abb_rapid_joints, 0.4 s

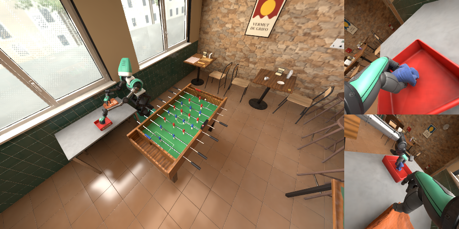R joints 38 24 -33 110 38 -71 4, 529 -29 155, 16 14 -98, 75 63 21, 41, tips 15 8 124, 15 85 126, 6 44 74, -10 40 66, -21 39 59. L joints 65 5 -29 32 13 -44 21, 759 185 46, 13 0 -99, -99 -8 -13, 15, tips 15 -31 125, 21 -61 126, 4 -61 125, -12 -55 121, -27 -56 109. Torso joints 260. Base. Camera 635 1816 1436, -41 -53 -74, -74 67 -6
T_ROB_R: MoveAbsJ [37.7,24.4,-33.2,110.3,38.2,-70.8,4.4], vmax, fine, tool0;
T_ROB_R: g_MoveTo 41.1;
T_ROB_R: Set_thumb [14.9,8.4,124.2];
T_ROB_R: Set_index [15.1,85.2,125.7];
T_ROB_R: Set_middle [6.1,43.7,74.1];
T_ROB_R: Set_ring [-10.0,40.3,66.0];
T_ROB_R: Set_little [-21.5,38.9,59.3];
T_ROB_L: MoveAbsJ [65.1,5.3,-28.6,31.6,12.5,-43.9,21.1], vmax, fine, tool0;
T_ROB_L: g_MoveTo 15.0;
T_ROB_L: Set_thumb [14.6,-31.1,124.5];
T_ROB_L: Set_index [21.4,-61.4,126.0];
T_ROB_L: Set_middle [3.7,-60.8,125.2];
T_ROB_L: Set_ring [-12.1,-54.8,121.3];
T_ROB_L: Set_little [-27.3,-56.5,109.4];
Set_torso [259.8];
Set_base [0.0,0.0,0.0];

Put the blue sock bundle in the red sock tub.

T_ROB_R: g_MoveTo 41.4;
T_ROB_R: Set_thumb [15.0,8.3,124.2];
T_ROB_R: Set_index [15.1,85.4,125.7];
T_ROB_R: Set_middle [5.8,43.3,73.5];
T_ROB_R: Set_ring [-10.2,40.4,65.2];
T_ROB_R: Set_little [-21.2,38.9,59.5];
T_ROB_L: MoveAbsJ [65.2,5.0,-28.6,30.8,12.4,-43.2,21.2], vmax, fine, tool0;
T_ROB_L: g_MoveTo 0.6;
T_ROB_L: Set_thumb [15.0,-33.5,124.5];
T_ROB_L: Set_index [21.3,-59.3,125.5];
T_ROB_L: Set_middle [3.8,-59.3,124.6];
T_ROB_L: Set_ring [-12.0,-54.4,121.1];
T_ROB_L: Set_little [-27.2,-56.4,109.4];
Set_base [-0.1,0.0,0.0];
